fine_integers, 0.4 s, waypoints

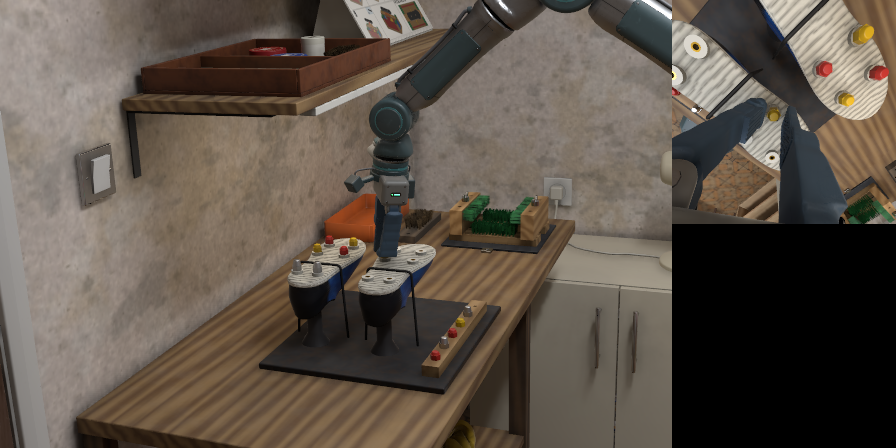R 677 -172 993, 12 -8 -99, 30 -95 12, 23. Camera 476 1542 1557, 16 -94 -29, -99 -15 -5
67730,-17169,99330,29995,4692,1636,2330

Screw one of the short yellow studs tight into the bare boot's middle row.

68330,-16424,99880,24362,17563,1585,2329
